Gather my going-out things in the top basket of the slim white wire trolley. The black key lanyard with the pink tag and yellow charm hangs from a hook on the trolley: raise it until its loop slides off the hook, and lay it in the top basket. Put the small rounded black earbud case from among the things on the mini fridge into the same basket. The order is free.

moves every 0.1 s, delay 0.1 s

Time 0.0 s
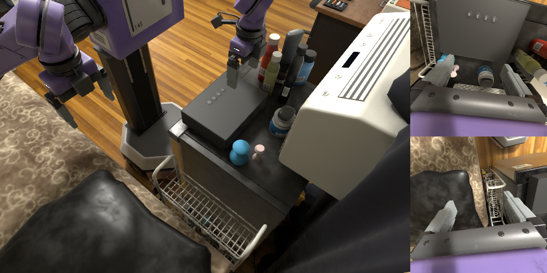C556 R434615345500600500564500577094e362601359 L527627386500600500564500577094e513556467

hold
R500503500 L500503500
R500509500e500509500 L500509500e500509500
R500517500e500518500 L500517500e500518500
R500522500e501523500 L500522500e500524500
R500519500e501520500 L500519500e500521501
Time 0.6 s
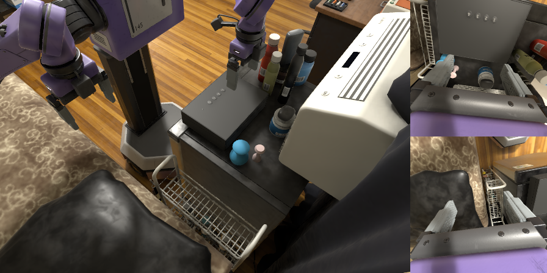C556 R434618345500600500564500577094e361603359 L527629386500600500564500577094e513558467

R500512500 L500512500
R500505501
L500501501
hold
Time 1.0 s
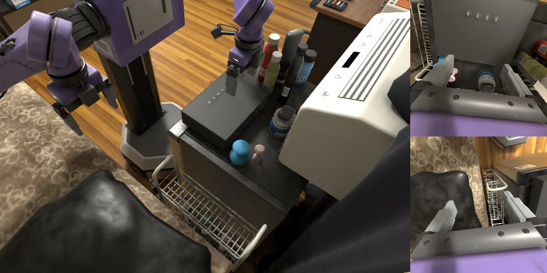C556 R434622345500600500564500577094e362608359 L527634386500600500564500577094e513563467

hold
R501502500499499501500
R502514501497494505500
R503528502493489510500
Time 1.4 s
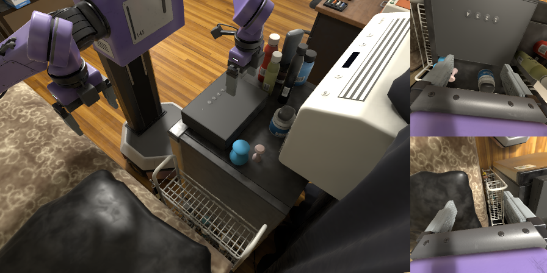C556 R434623345500600500564500577094e362608359 L527634386500600500564500577094e513563467

R504543503490483515500
R506552503487479519494
R506557503486476521500
R506559504485475522492
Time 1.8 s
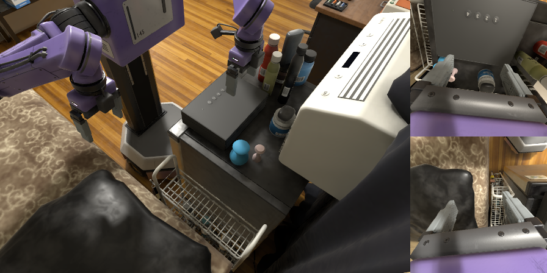C556 R435634346486598489550516585088e363608358 L527634386500600500564500577094e513563467

R506559505485475521500
R506558505485475520492
R505557506485475520500
R505557506484474520492
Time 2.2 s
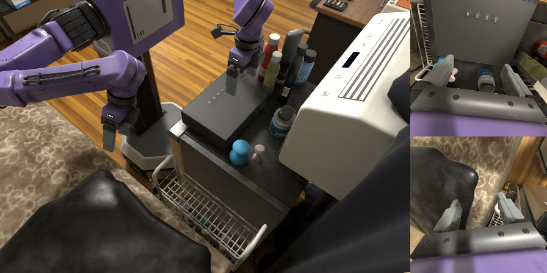C556 R437654347469589467518540590072e371605354 L527634386500600500564500577094e513563467

R505557507484474519500
R505556508484474519492
R505556509484474518500
R506555509484473518492
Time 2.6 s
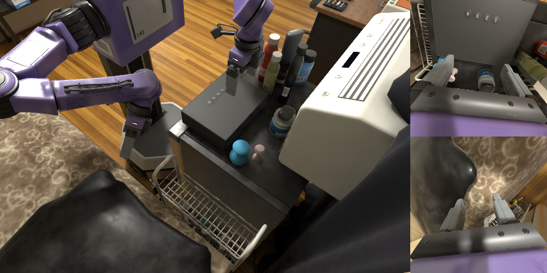C556 R438672349463572442482556581056e387603348 L527634386500600500564500577094e513563467

R506555509485473517500
R507555509485473518492
R508555509485473518500
R509555508485473518492
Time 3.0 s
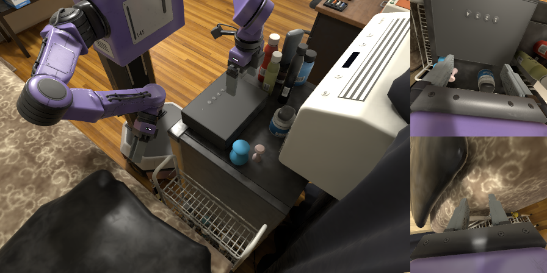C556 R440690351471553420448562559040e414608346 L527634386500600500564500577094e513563467

R510554507485473518500
R509554505484473518500
R509555503484474518500
R509555502484474519500
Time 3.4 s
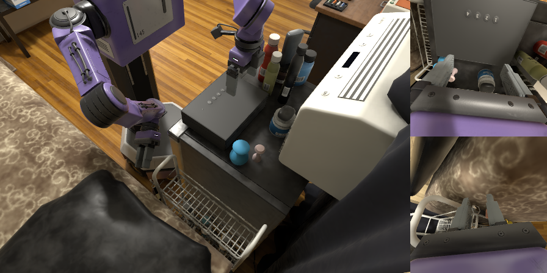C556 R443708353488532406422556529032e440623356 L527634386500600500564500577094e513563467

R509555500485474519500
R509554499485474519500
R508554497485474519500
R507553496485474520500
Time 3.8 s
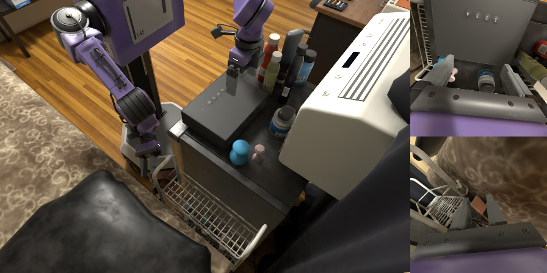C556 R445727353512513402408539494032e450644372 L527634386500600500564500577094e513563467

R505553496485474520500
R504551496486475520500
R503544497488478517500
R502535497491483514500
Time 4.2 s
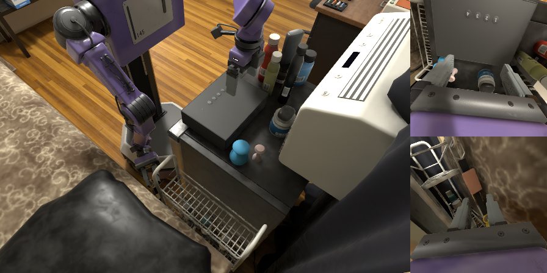C556 R447744351538502408409515462032e444663385 L527634386500600500564500577094e513563467

R500522498495489509500
hold
hold
hold
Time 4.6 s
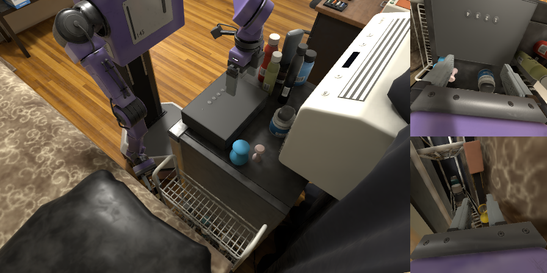C556 R448753351552500415415500448032e435671390 L527634386500600500564500577094e513563467

hold
R505504490
R509507480
R512508474
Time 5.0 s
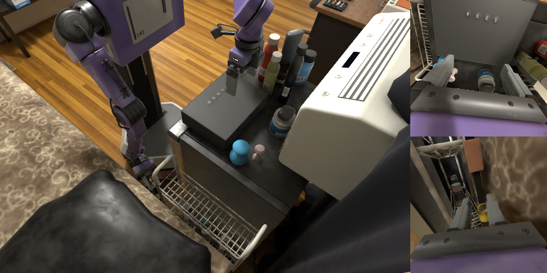C556 R448753350553500415415500447032e434671390 L527634386500600500564500577094e513563467

R512507474500501500500
R511504477
R511502481
R507500487
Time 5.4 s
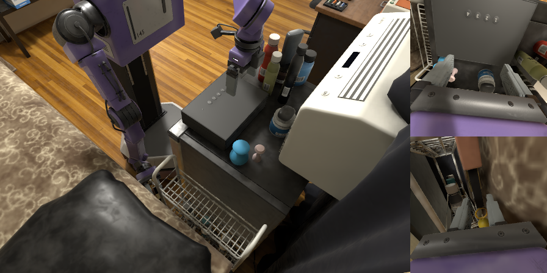C556 R452756342552500415415500448032e430672388 L527634386500600500564500577094e513563467

hold
hold
hold
hold
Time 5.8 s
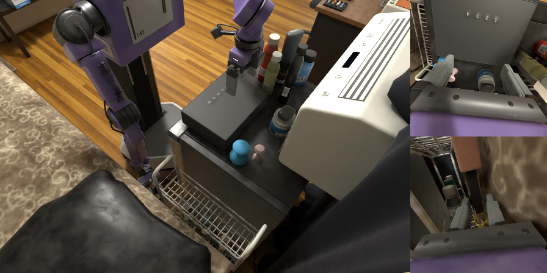C556 R454756339552500414414500448032e430672387 L527634386500600500564500577094e513563467

R500500500500500500468
hold
hold
hold
R500498500
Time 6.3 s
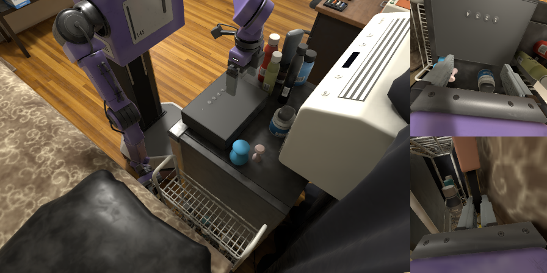C556 R454756339552500414414500448013e430672387 L527634386500600500564500577094e513563467

R500494500
R500490501
R498488503
R494489506
